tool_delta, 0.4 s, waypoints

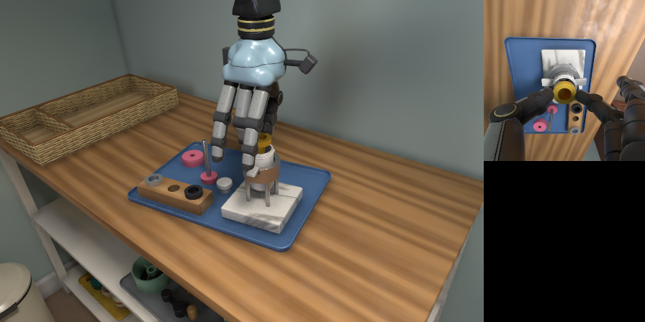R 12 320 613, -2 100 -2, -51 -3 -86, 34, tips 0 -30 176, 30 94 177, 0 28 178, -30 94 177. Base. Camera 504, -3 53 85, 100 6 0

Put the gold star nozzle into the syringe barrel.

R500500514500500500484t500506499i500501499m500491498r500500500 B501500500
